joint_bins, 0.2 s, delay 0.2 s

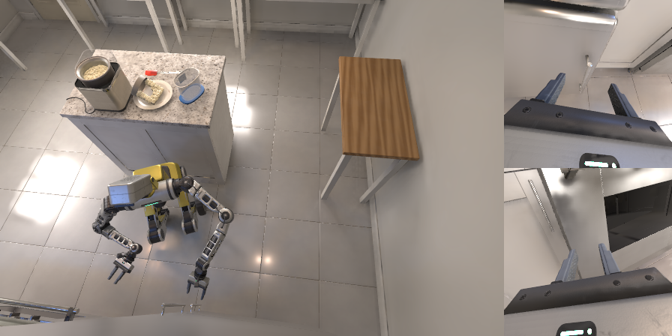R joints -1 41 -39 119 -60 -92 -89, 413 -354 518, 71 -71 0, -71 -71 0, 40. L joints 79 40 -94 85 -113 30 20, 623 114 527, 62 -46 -64, -59 -80 0, 80. Torso joints 16. Base. Camera 781 471 2204, -45 9 -89, 26 96 -4

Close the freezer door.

128 128 128 128 128 128 128 92 128 128 128 128 128 128 128 186 128 128 128 128
